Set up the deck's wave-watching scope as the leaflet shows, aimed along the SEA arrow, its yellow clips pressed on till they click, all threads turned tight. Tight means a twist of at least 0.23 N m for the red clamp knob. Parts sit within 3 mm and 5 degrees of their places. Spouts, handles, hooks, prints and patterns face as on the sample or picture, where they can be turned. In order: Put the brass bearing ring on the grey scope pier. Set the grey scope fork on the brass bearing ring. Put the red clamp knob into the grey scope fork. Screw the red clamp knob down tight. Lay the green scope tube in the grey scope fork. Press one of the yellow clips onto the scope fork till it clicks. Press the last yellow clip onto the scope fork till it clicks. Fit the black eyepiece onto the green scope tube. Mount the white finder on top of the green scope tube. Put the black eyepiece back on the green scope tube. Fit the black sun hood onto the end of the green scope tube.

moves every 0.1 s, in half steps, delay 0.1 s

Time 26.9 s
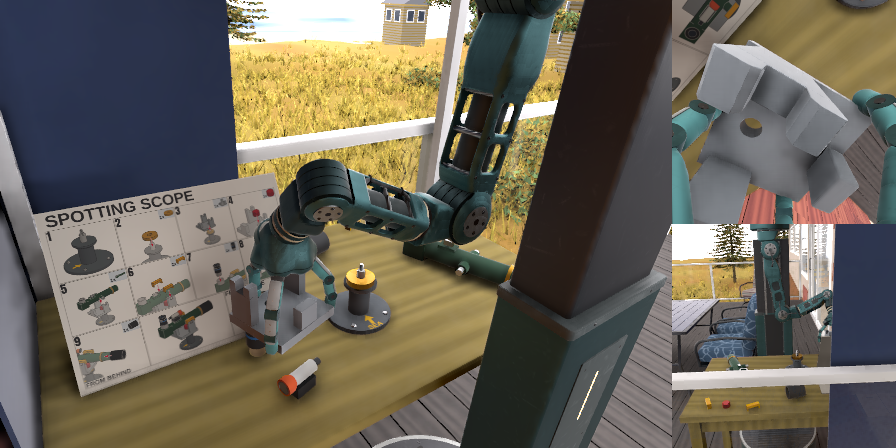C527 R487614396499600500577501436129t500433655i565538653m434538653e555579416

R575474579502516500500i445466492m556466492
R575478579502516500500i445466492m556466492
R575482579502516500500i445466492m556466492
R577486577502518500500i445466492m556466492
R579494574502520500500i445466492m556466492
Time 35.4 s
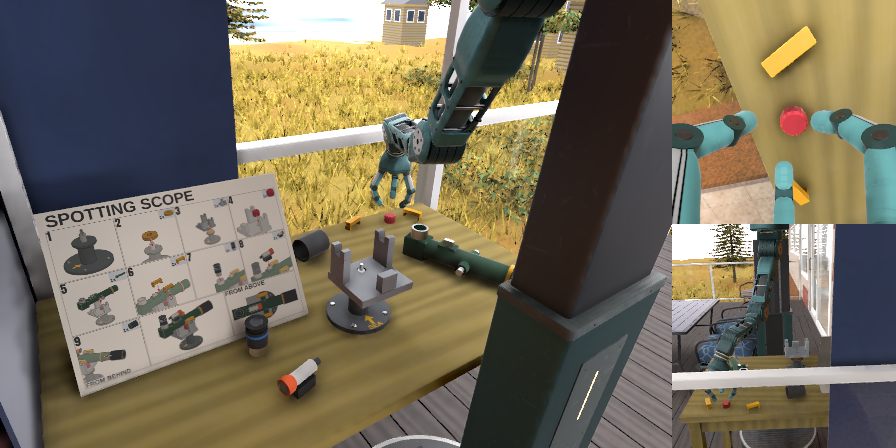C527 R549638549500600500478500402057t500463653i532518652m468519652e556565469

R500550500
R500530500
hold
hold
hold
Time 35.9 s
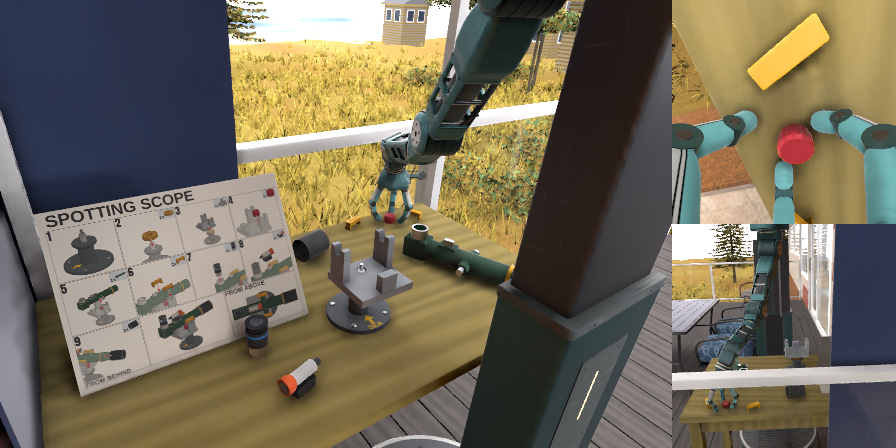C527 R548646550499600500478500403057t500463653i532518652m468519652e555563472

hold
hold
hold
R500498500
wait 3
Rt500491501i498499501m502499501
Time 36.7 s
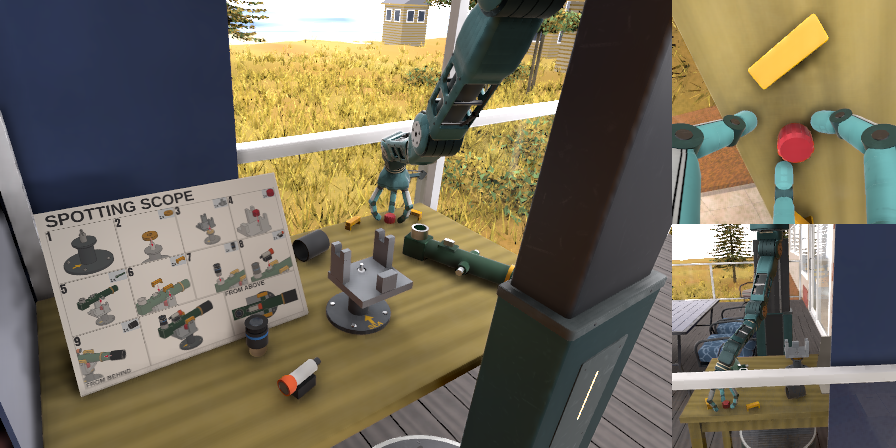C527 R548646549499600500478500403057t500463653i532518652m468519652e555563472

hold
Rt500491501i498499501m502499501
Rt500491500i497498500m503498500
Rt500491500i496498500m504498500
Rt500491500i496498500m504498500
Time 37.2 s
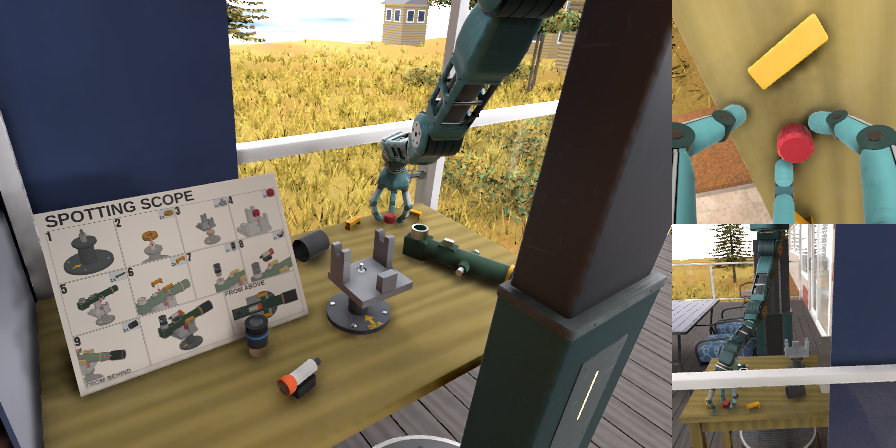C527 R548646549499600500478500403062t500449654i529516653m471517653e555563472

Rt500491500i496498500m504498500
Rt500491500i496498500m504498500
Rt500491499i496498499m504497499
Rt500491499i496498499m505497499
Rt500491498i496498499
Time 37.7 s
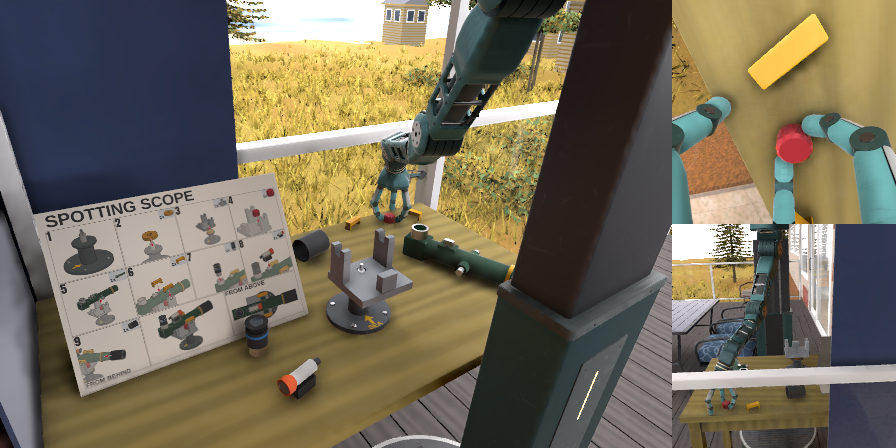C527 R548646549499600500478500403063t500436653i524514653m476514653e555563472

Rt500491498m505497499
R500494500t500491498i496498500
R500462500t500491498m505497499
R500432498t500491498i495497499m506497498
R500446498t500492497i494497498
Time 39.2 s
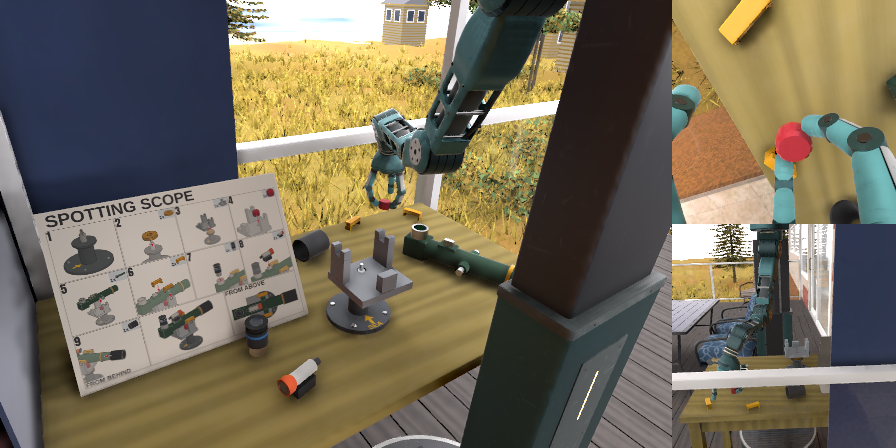C527 R539629537499600494466494406076t500414648i524514654m478513653e552569461

R431470446492516501500
R429470449492516501500
R429470447492516501500
R429468449492514501500
R434468454492512501500
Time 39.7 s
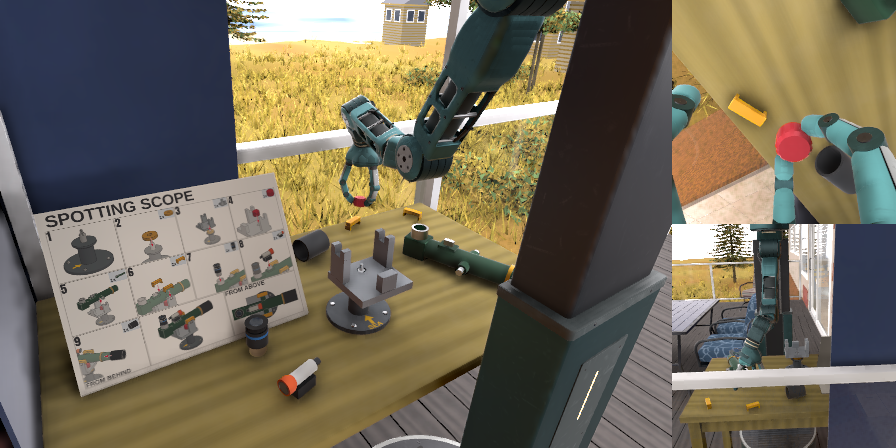C527 R520621523497599488453488413076t500414648i524514654m478513653e545570457

R457480472
R484492490
R500500498498500500500
hold
hold
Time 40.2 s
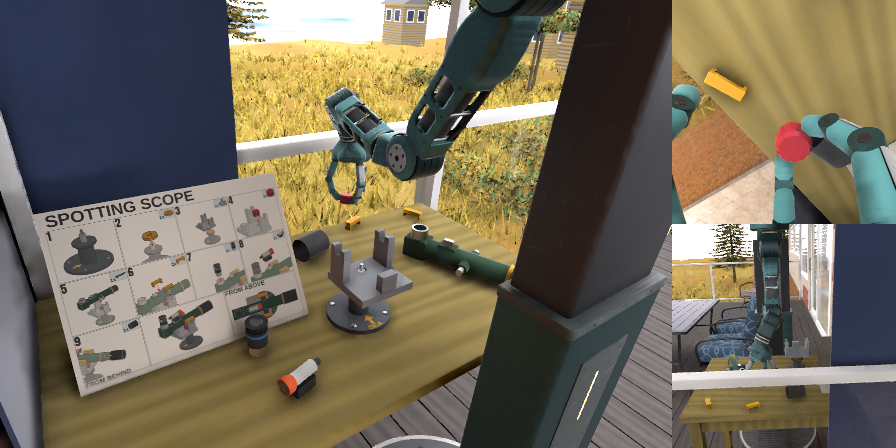C527 R514618519496599486450486414076t500414648i524514654m478513653e542569457

hold
B497500500
B490500500
B479500501
B467500502
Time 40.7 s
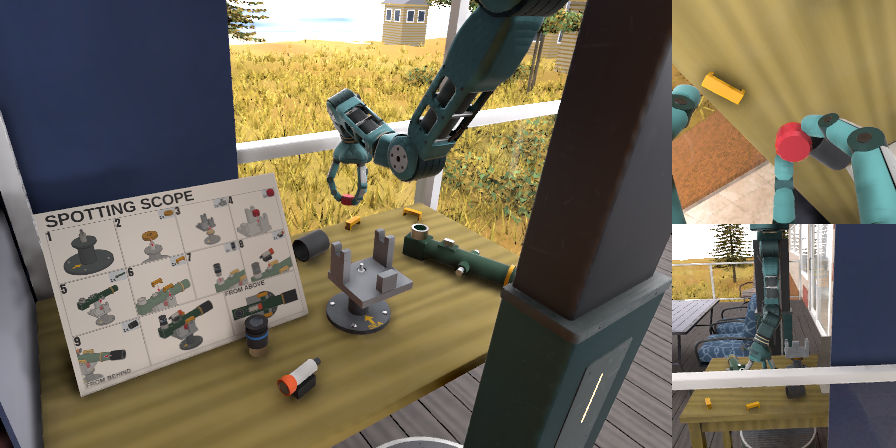C527 R517619517496599485450486415076t500414648i524514654m478513653e545569453

B457500503
B448500503
R501496496 B441499503
B436499503
B433499501
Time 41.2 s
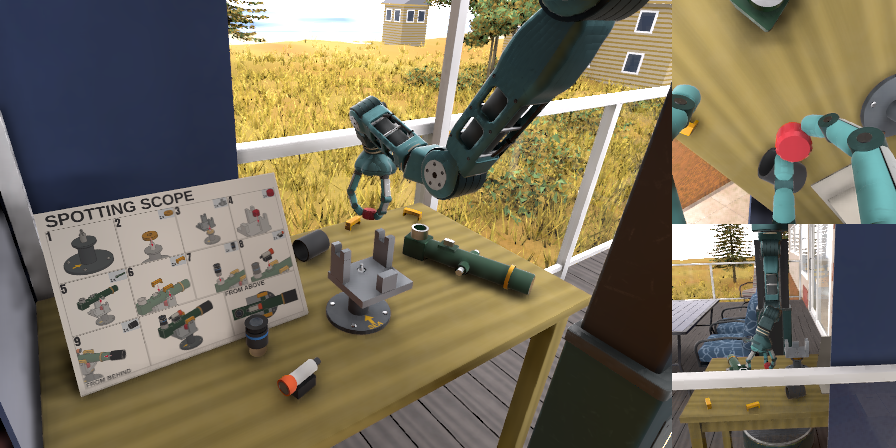C527 R531618492496599486451486414076t500414648i524514654m478513653e559569429

B432500499
B433500499
B436500500
B441499501
B448499500
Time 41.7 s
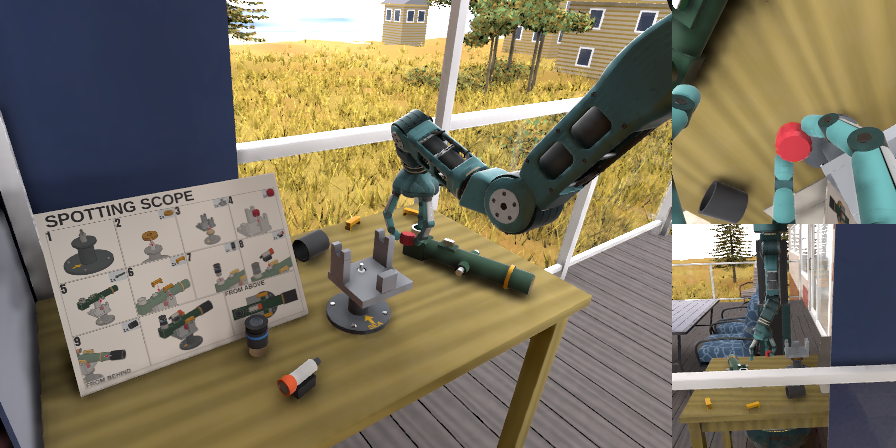C527 R550618462496599486451486414076t500414648i524514654m478513653e578569400

B456500499
B466500498
B477500499
B488500500
hold
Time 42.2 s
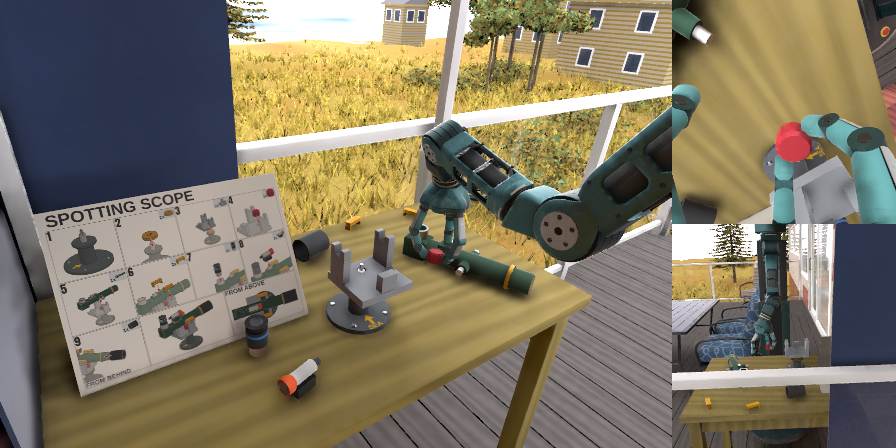C527 R559618448496599486451486414076t500414648i524514654m478513653e586569386

hold
hold
hold
hold
hold
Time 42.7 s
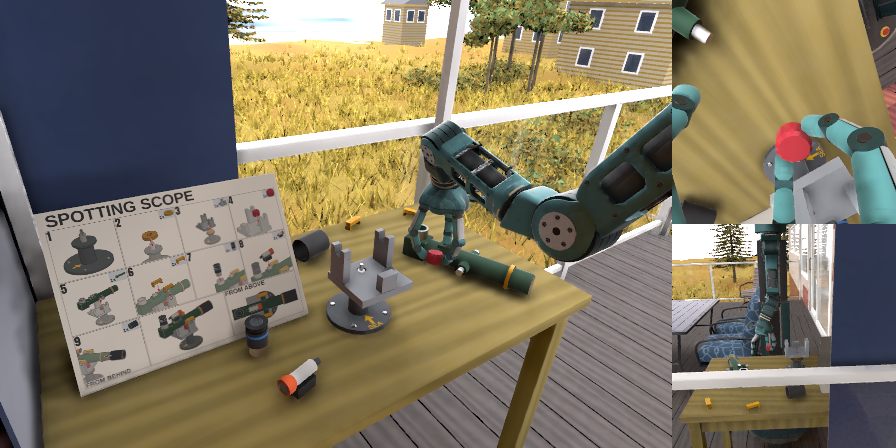C527 R558618449496599486450486414076t500414648i524514654m478513653e586569386

hold
hold
R494496503500502500500
R476472504500508498500
R456444505502516498500
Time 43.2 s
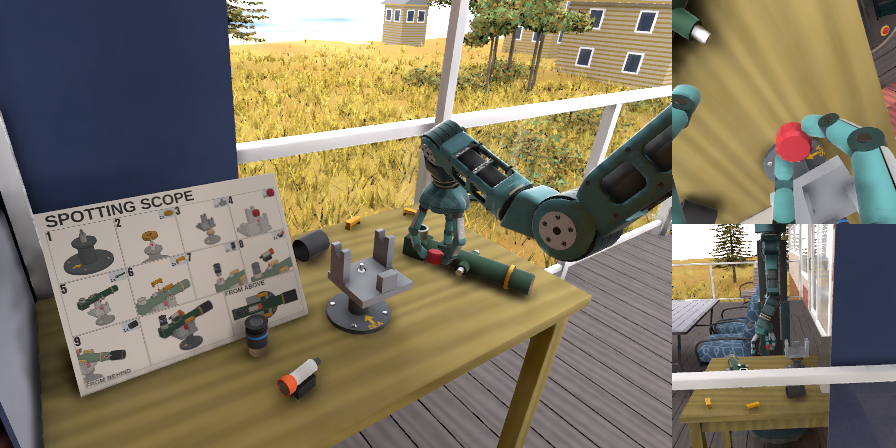C527 R556616449496599486448486416076t500414648i524514654m478513653e585568388

R447420511505516495500
R448410514509510492500
R446410515511506492500
R439420510511508494500
R427444500503518495500
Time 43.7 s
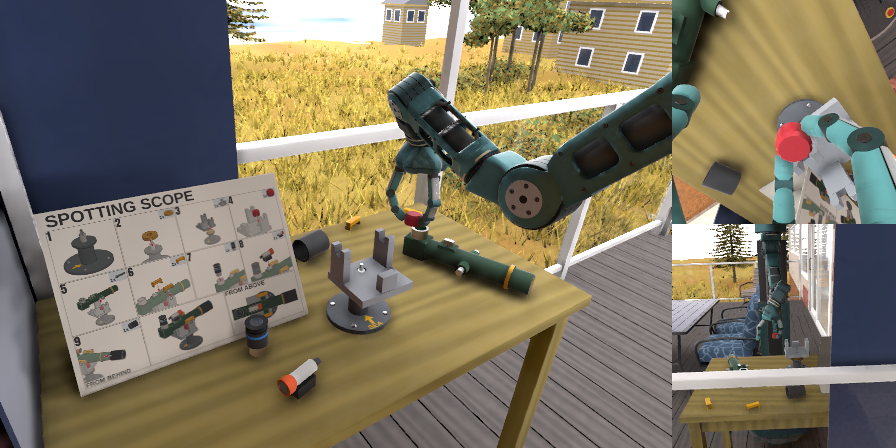C527 R542594453500600494439496421076t500414648i524514654m478513653e571558394

R421466490497526496500
R431466485508514499500
R447464482520500499500
R457502474520496499500
R461546470512500500500
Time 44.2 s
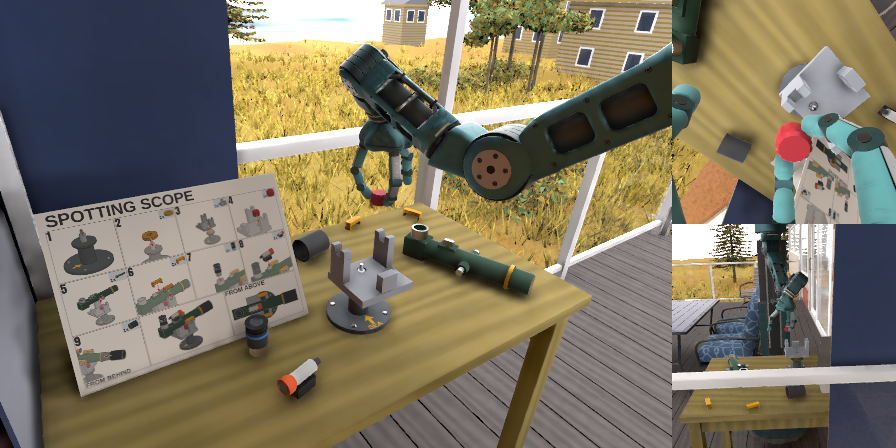C527 R525587449502600504432504427076t500414648i524514654m478513653e560551393

R469580471500510500500
R479594471492518501500
R491600471488522502500
R498590474488522500500
R501554484494514499500
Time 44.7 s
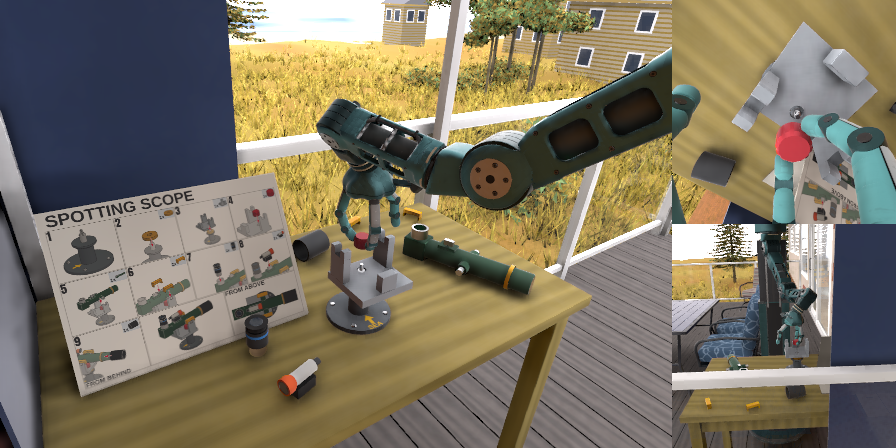C527 R520611441503600498422501438076t500414648i524514654m478513653e557551390

R501516494
hold
hold
R502504500498500502500
R502508502
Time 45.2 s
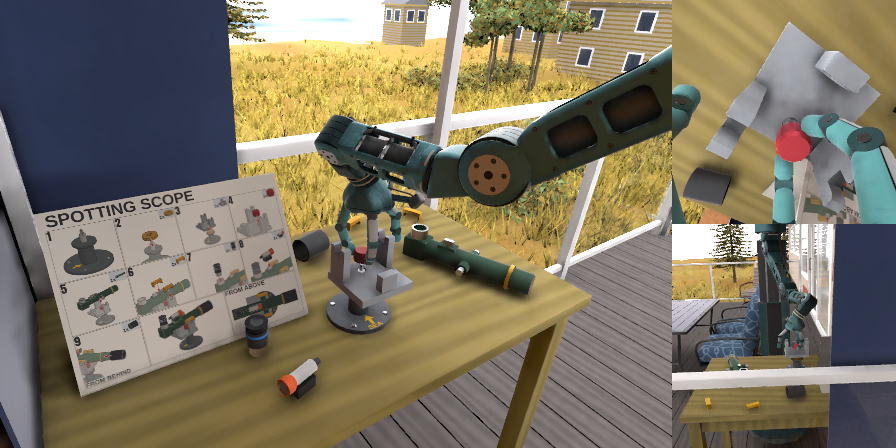C527 R520613440502600497421500439076t500414648i524514654m478513653e557551390

R502512502
R500516500
R500520498
R500520498
R500514500
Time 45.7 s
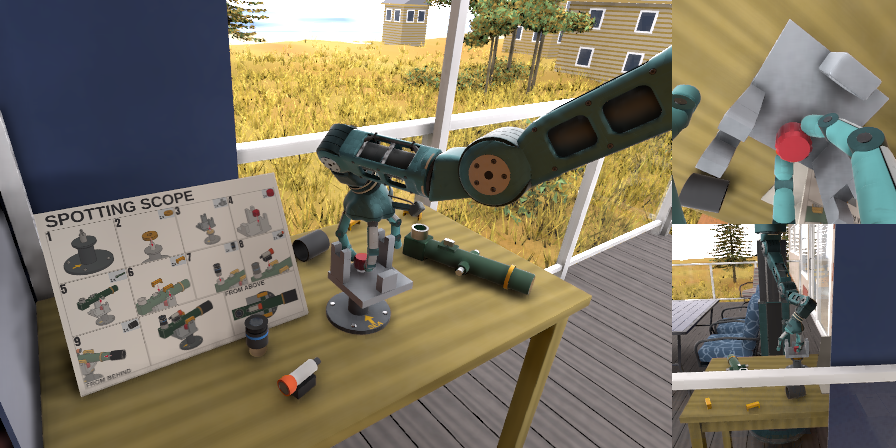C527 R521617440502600497421500439076t500414648i523514654m478513653e557551391

hold
hold
Rt500504503i502501500m497502500
hold
Rt500495498i502501499
Rt500492496i503501499m497502499
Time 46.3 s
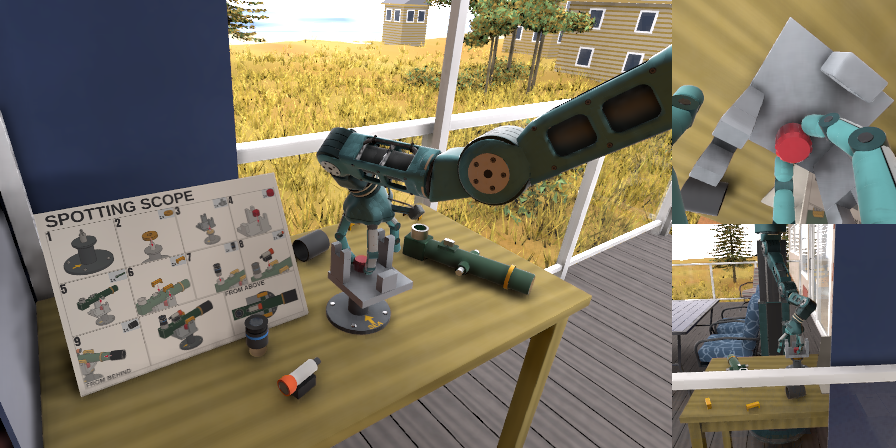C527 R521618440502600497421499439077t500417651i525514654m476514653e557550391

Rt500492496i501501499m499501499
Rt500496499
Ri499500500
Rt500498500
Rt500497499
Rt500496499
Rt500496499
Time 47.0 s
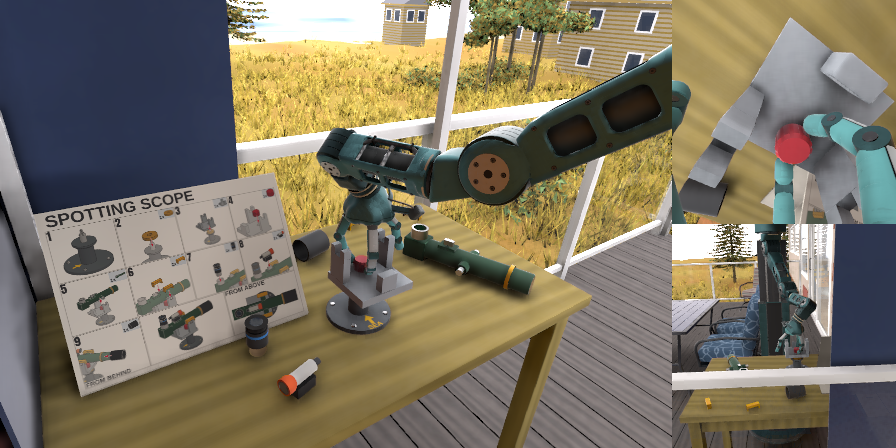C527 R521619440502600497421500439086t500406646i525515653m474515652e557550391

Rt500496499
R502500498t500490495
R501500482506500499500t500489494
R501502469510500498500t500489493
R501502484t500493495
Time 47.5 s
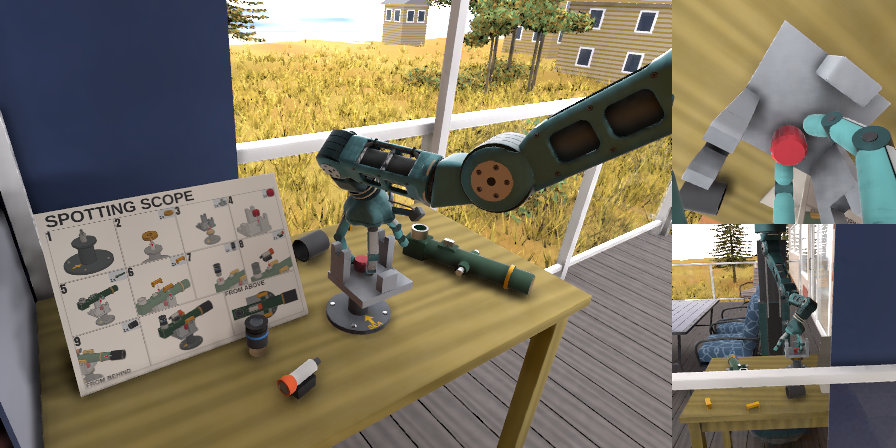C527 R521619437502600501420502439097t500391639i525515653m472516653e559554387

R507502505502500498500m504498500
R518500521m508496500
R526500522m510494499
R531502515m513492497
R528502508m515491495
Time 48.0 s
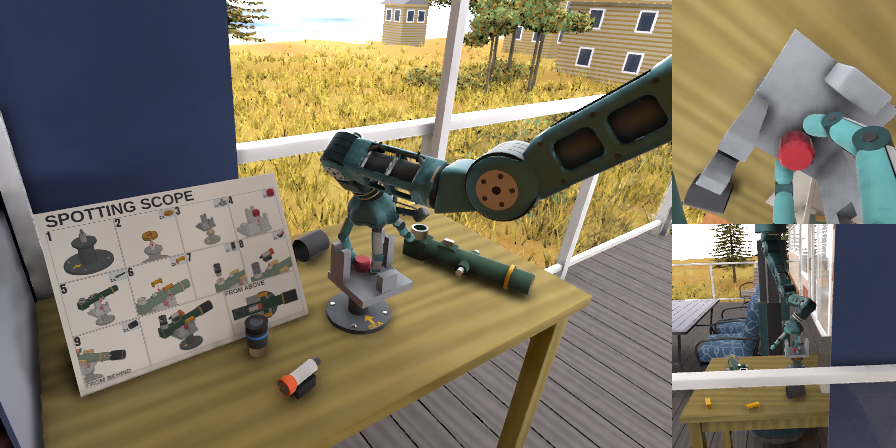C527 R524619441502600502421503439099t500388637i525515653m473515654e561555388

R505502517m515491493
R480502527m510494494
R474498516m499501498
R483500493m491505503
R481500481m489506505
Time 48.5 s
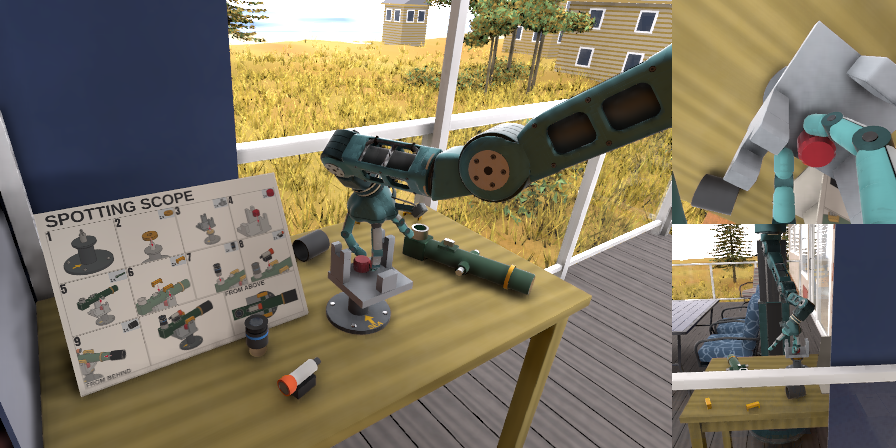C527 R523619444504600501421504439092t500387636i526515653m483510649e558550392

R472498478
R468498487i497498499
R470500493i494497498
R495500481i492496497m499501500
R521500468i491495496
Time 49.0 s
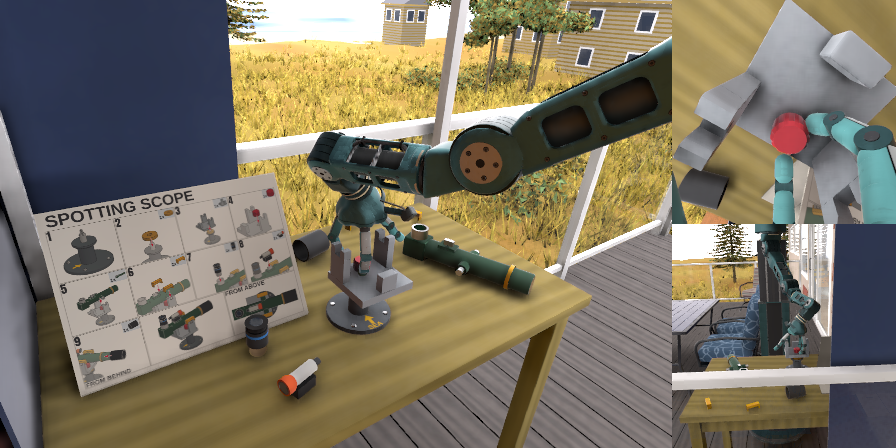C527 R517619439503600502421504439096t500388636i524514652m476514653e555549390

R529500481i495497498
R519498507i502501501
R520500521i505503502
R524502523i505503502m506496498
R529502514m510494497
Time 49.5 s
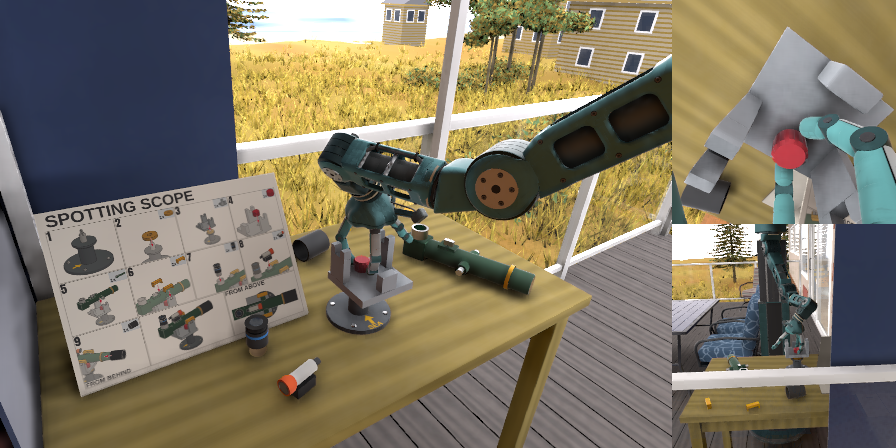C527 R522619439503600502421503439099t500387636i523513651m471517654e559554388

R528500508m513493495
R505500519m515491494
R482500529m515491494
R474498516m505497498
R483500493m494504503
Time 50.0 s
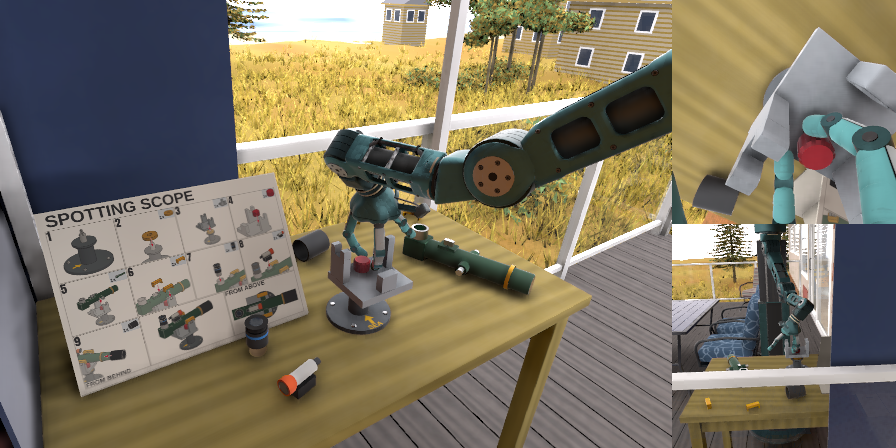C527 R523619445503600502420503439088t500388636i525514652m486508648e558550392

R480500479m490506505
R472500478i500500501m491505504
R468500487m494503502
R472502492i496498500
R495500481i494496499
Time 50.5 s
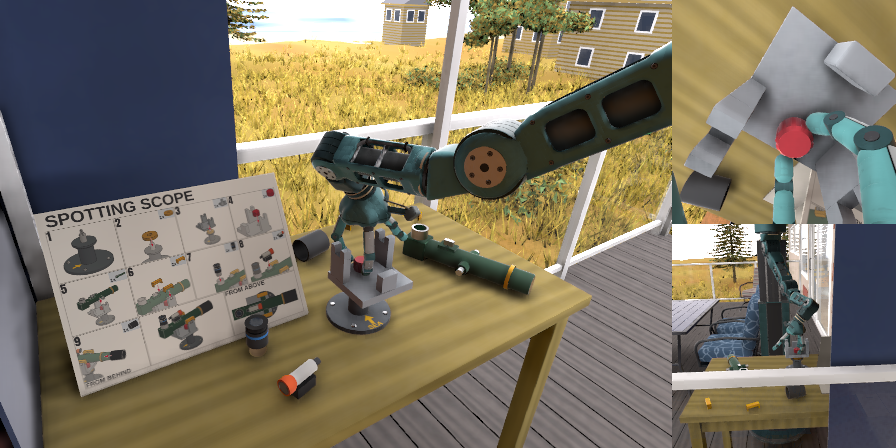C527 R518619440503600502421504439099t500387636i528516654m476514653e554547391

R521500468i492495497
R529500481i496498498
R519498507i501501500
R519500519i504502501m503498499
R524502523m507496497
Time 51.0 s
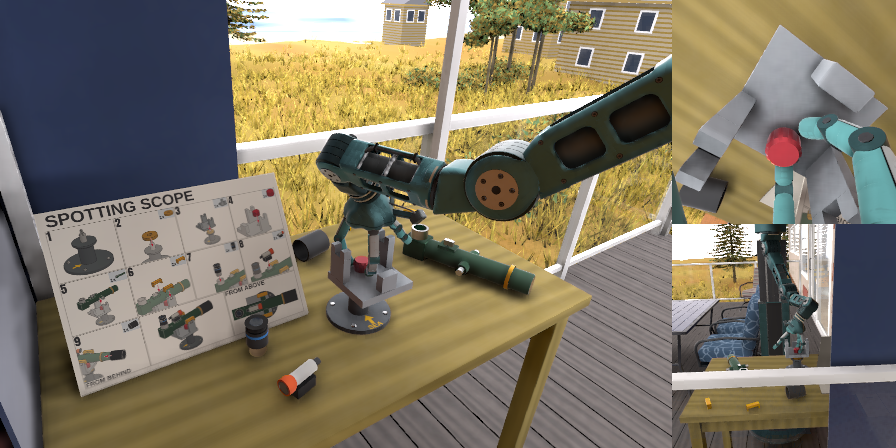C527 R522618438502600502421503439099t500388636i523513652m471517654e559554388

R529502516m511494496
R528500508m514492494
R505500519m515491494
R480500529m514492494
R474498516m502499500
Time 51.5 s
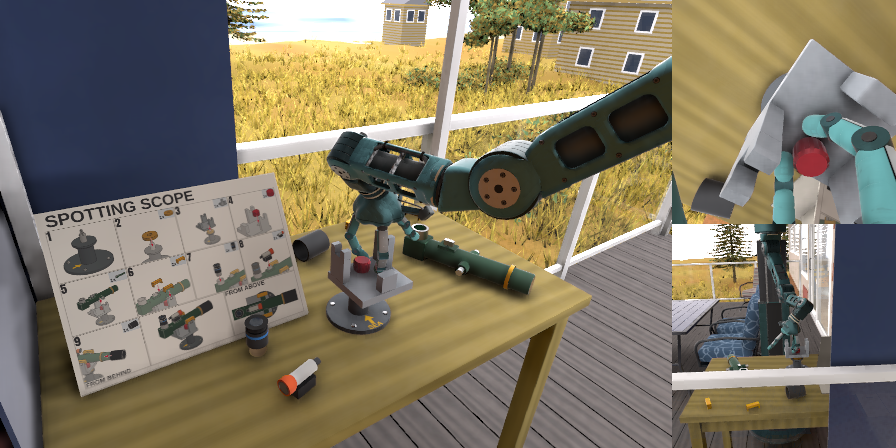C527 R524619444503600502420503439089t500388636i525514652m485508648e559551391

R483500493m492504504
R480500479m489506505
R472500478i501500500
R468500487i499499500m495503502
R470500493i496498499
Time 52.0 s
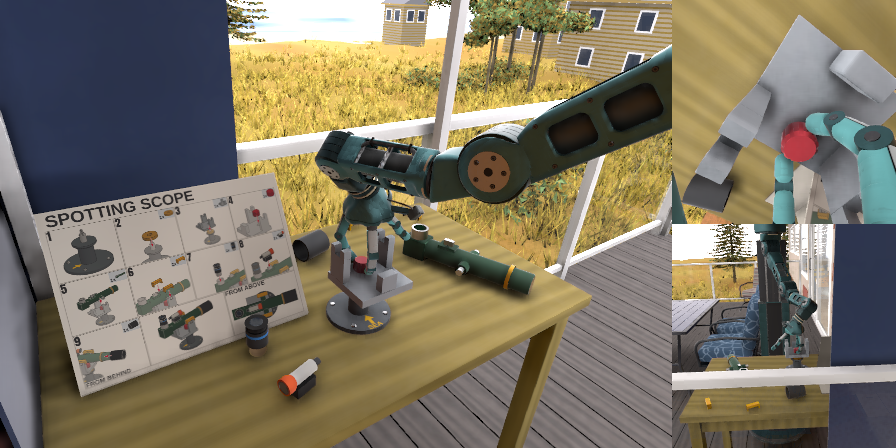C527 R519619441503600502421503439098t500387636i528516653m476514652e555548391

R495500481i494497499
R521500468i492495498
R529502481i496497499
R519498507i501501500
R519500519i504502501m503499499
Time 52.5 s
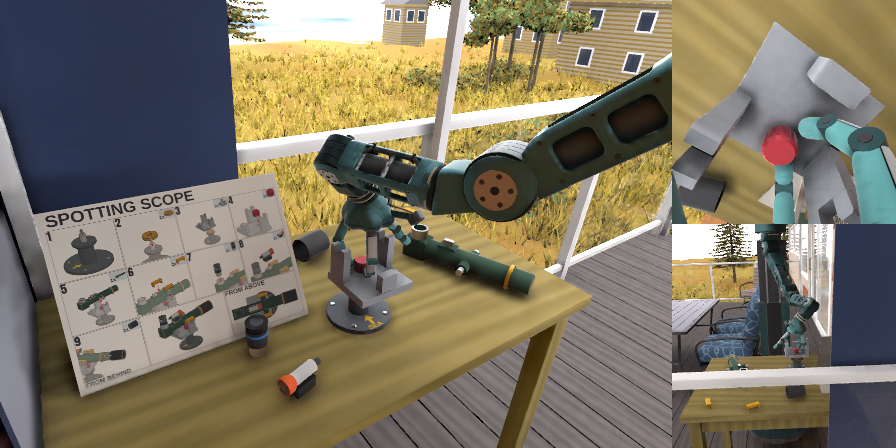C527 R521618437502600502421503439097t500388636i521512652m471517654e558554387

R524502523m507496497
R529502516m510494495
R531502505m513493494
R522500498m514492494
Rm514492495
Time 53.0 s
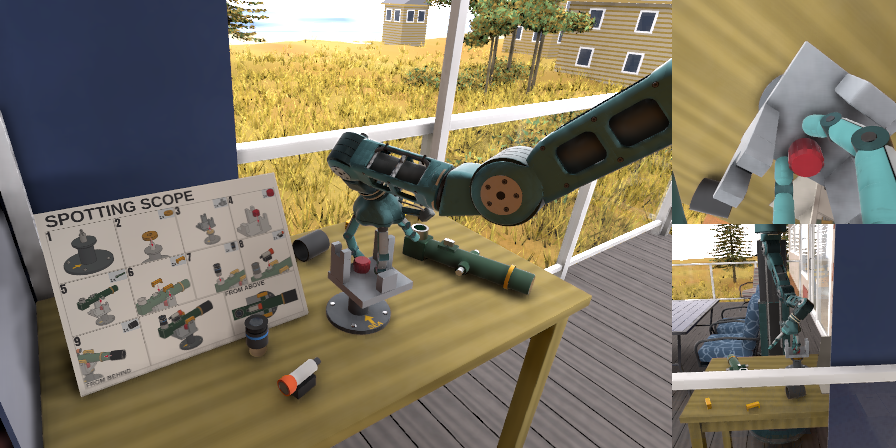C527 R527619441503600502420503440095t500388636i525514653m478513651e563557388

R501498494m509495498
Rm500500502
Rm490506506
R496500499m483510506
R482502517m479512506
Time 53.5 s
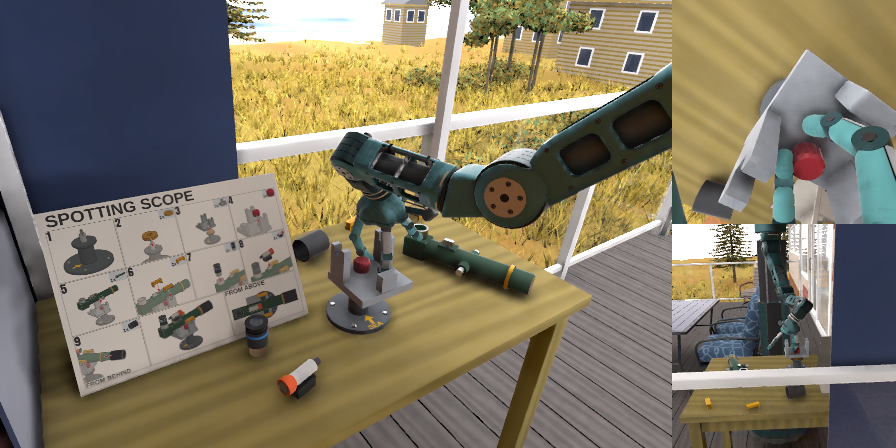C527 R527618441503600502420503440094t500387636i525514653m479512653e563557388

R469502531m481511503
R472500517m493504500
R483500493m506497498
R480500479m511494497
R472500478m510495498
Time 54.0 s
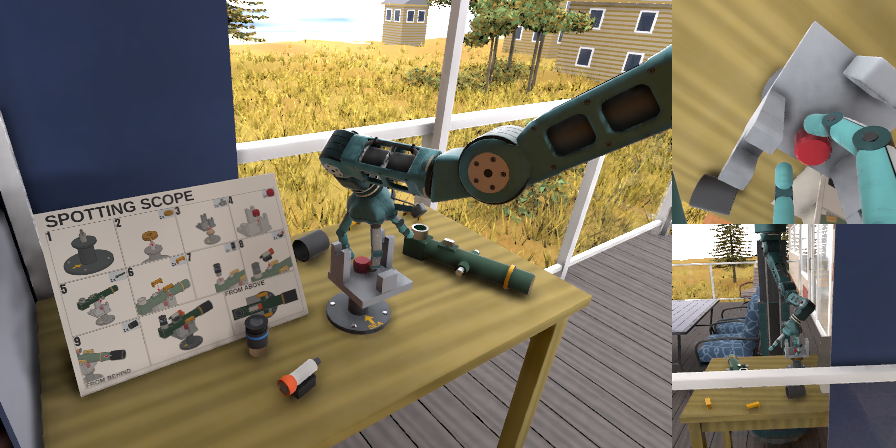C527 R523619443503600501421504439104t500388636i526515653m467519655e558550391

R468500487i497499498
R470500493i495497498
R493500481i494496497
R521500468i492495497
R529500481i496498499
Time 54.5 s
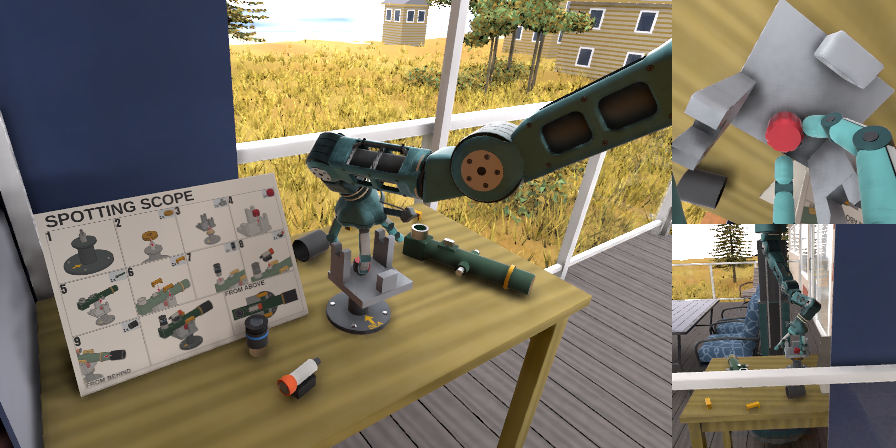C527 R519619437503600502421504439095t500387636i522513651m474515653e557553387

R521498507i502501501
R520500521i504502502m503498498
R524502523i504502502m508496497
R527502514m512493495
R526500508m514492494
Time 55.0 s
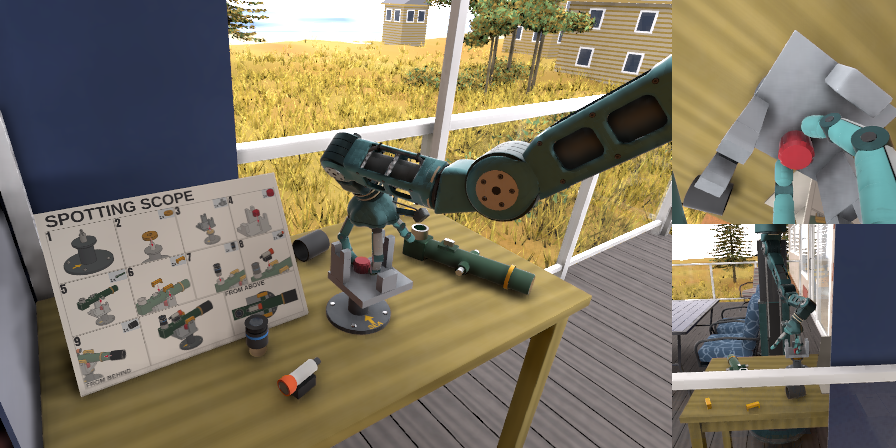C527 R524619441503600502421503439099t500387636i524514652m472516653e561555388

R507500519m516491493
R482498529m515492494
R474498516m503499500
R483500493m492505504
R480502479m489506505
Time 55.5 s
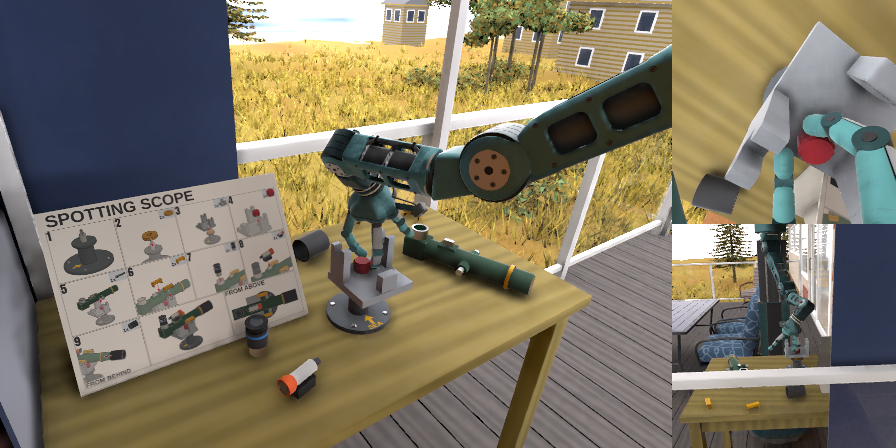C527 R523619444504600501421504439090t500387636i525515653m484509649e558550392

R472500478i501500500m491505504
R466500487m495503502
R470502493i497498499
R495502481i494497498
R521500468i492496498
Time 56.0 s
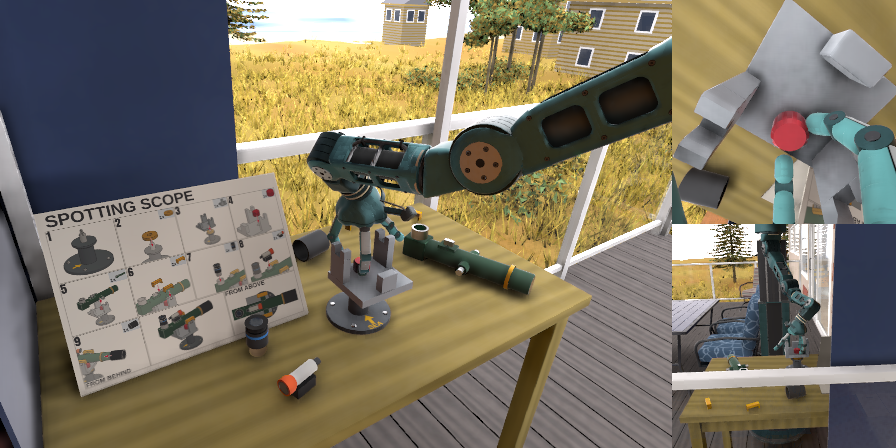C527 R517619439503600502421504439097t500387636i525515652m475514652e555549390

R529500481i496498499
R521498507i501501501
R519500519i503502501
R524502523i503502501m506496498
R529502516m510494497
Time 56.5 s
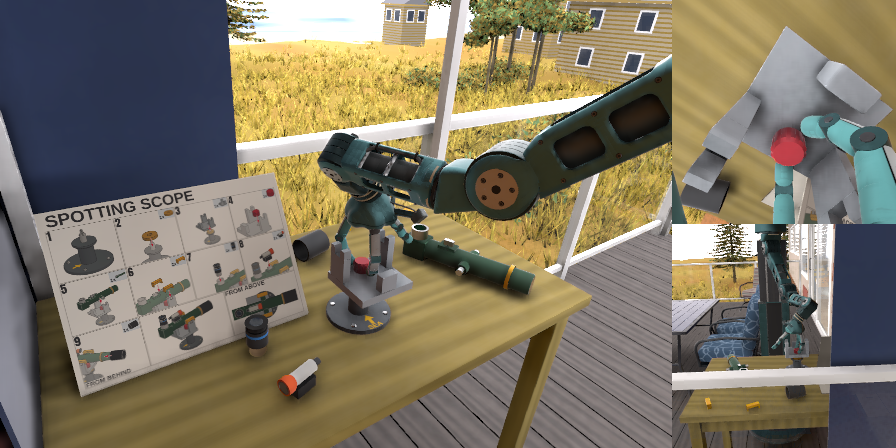C527 R523619439503600502421503439100t500388636i524514652m471517653e560554388

R528500510m513492495
R507500521m516491494
R485500531m517490493
R476498516m506497498
R483500493m494504503
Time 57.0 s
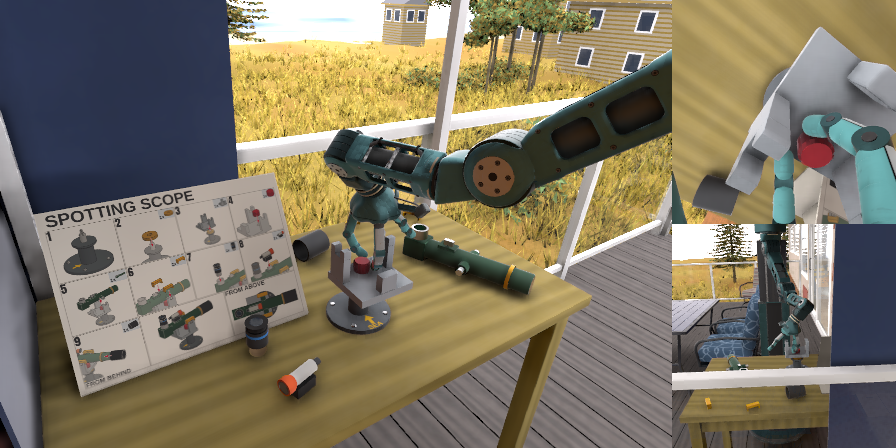C527 R523619445503600502420503439088t500388636i525514653m487508647e558550392

R480502479m489506505
R470500476i502501501m490506504
R460498480i506504502
R453498483501500504500i512507503
R465498469i518510503
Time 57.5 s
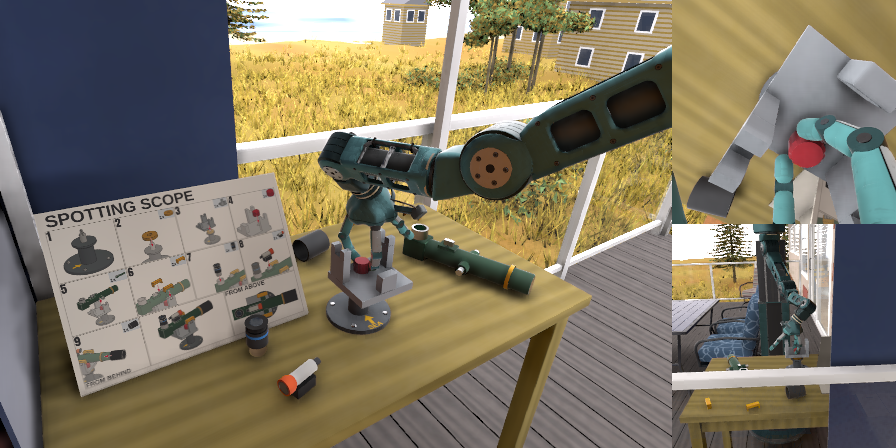C527 R522619442505600501421504439096t500387636i524514652m475514652e555548391

R485498456i518510502
R516504475i504502500
R524500510i493496499
R529498528i486492498
R531500527i490494499
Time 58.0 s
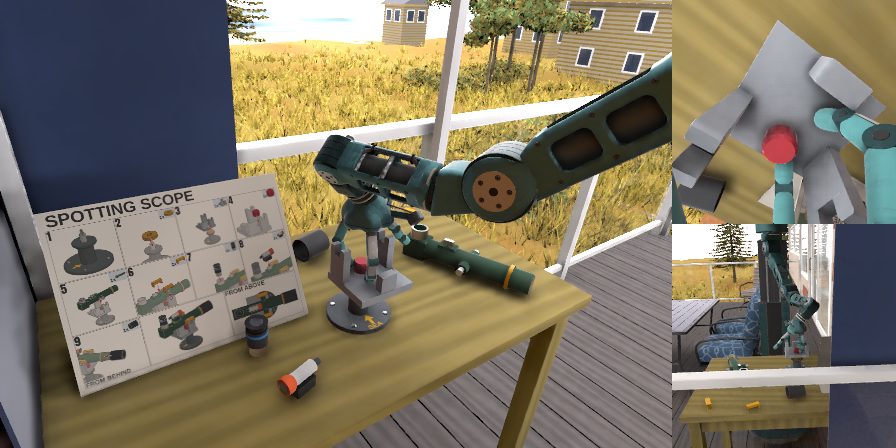C527 R522619438502600502421503439104t500388636i530517653m471517654e559554387

R529502516i495497499m506497498
R527502502m510494496
Rm512493496
Rm513492495
Rm514492495
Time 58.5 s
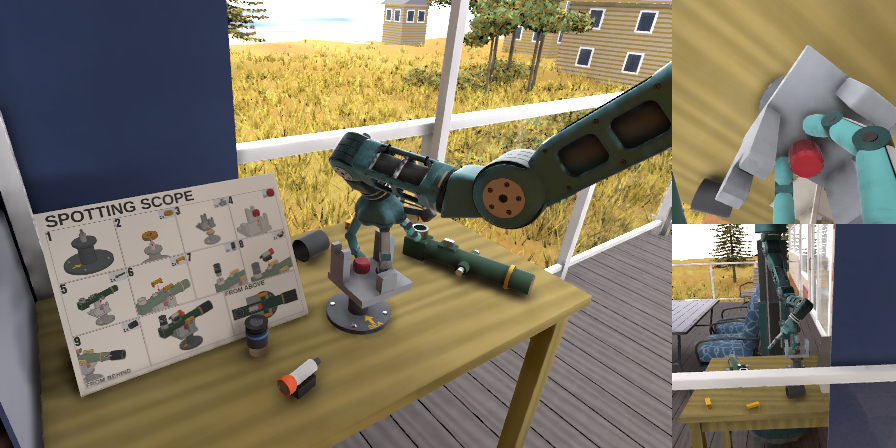C527 R527619441502600502420503440097t500387636i525515652m475515652e563557388

hold
R501500496m510494497
R492500503m502499500
R483498511498496500500m493504503
R472496502496486503500m483510505
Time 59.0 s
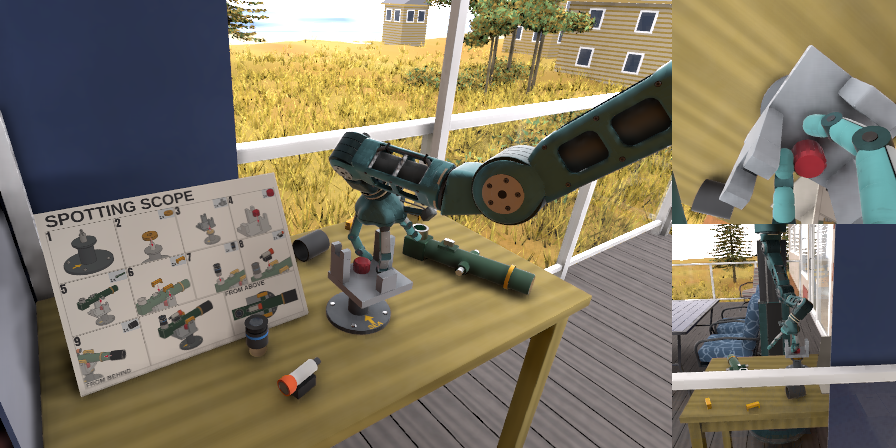C527 R526619442503600502421503439091t500387636i525515652m483510650e561555389

R466494489497474505500m479512505
R476496488497466505500m488507502
R491496495498464502500m501499499
R498498502500464502500m508496498
R498500502500464500500
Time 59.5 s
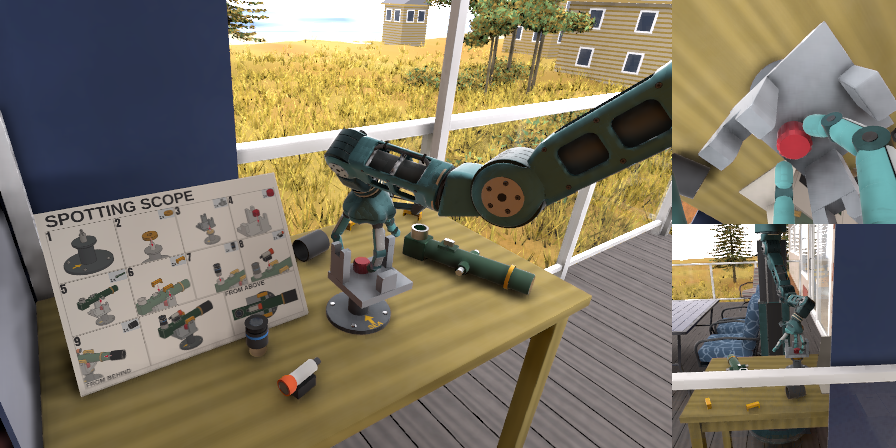C527 R521618441500600500442500419101t500388636i525515652m470517653e563558386

R496500503500464500500m505497499
R496500503500466500500
R498500502502480502500
hold
R500500500500500500500
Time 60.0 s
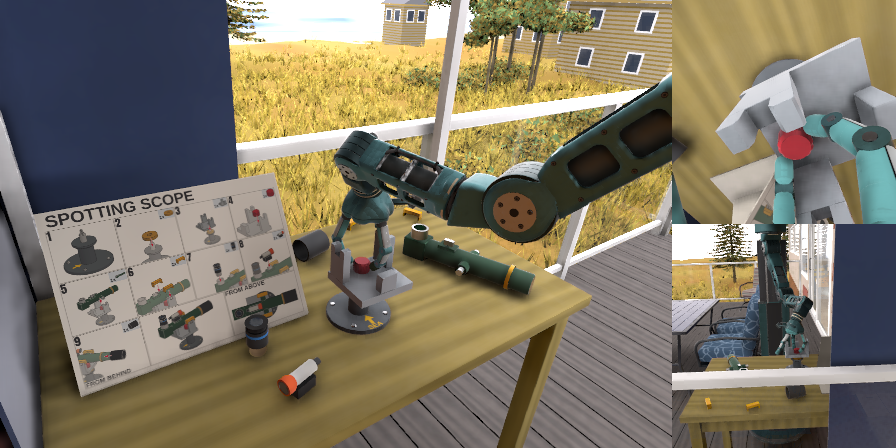C527 R520618441500600500462500408098t500387636i525515652m474515652e566561384

R500500500
hold
Ri491495500m508495500
Ri489494500m511494500
Ri489494500m510494501
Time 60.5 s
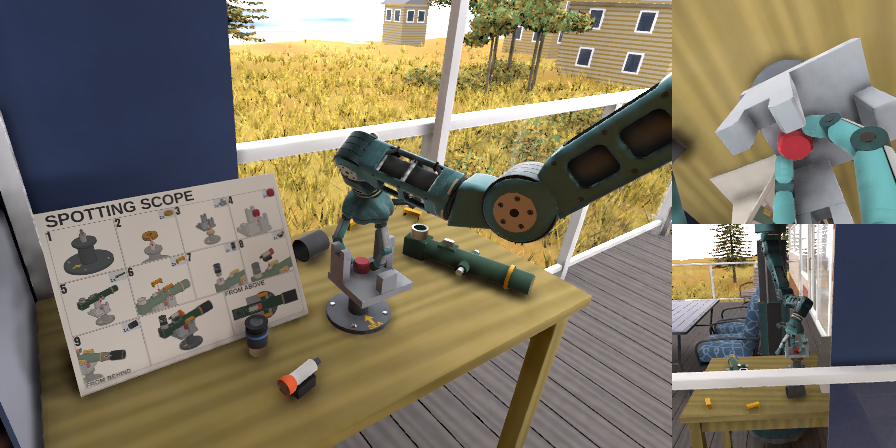C527 R520618441500600500461500408094t500387636i523513654m477513654e565560384

Ri488493499m511494500
Ri487492498m513493499
Ri486492497m514492497
hold
Ri486492495
hold
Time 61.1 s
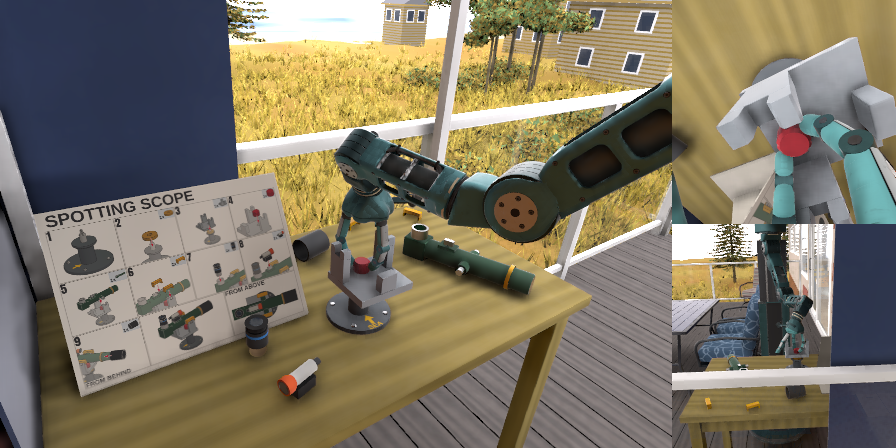C527 R520617441500600500461500408093t500387636i522513657m477513657e565560384

hold
R502506502500514500500
R504506499500528500500
R504508499500536498500
R504508499500536498500
R502506500500538500500
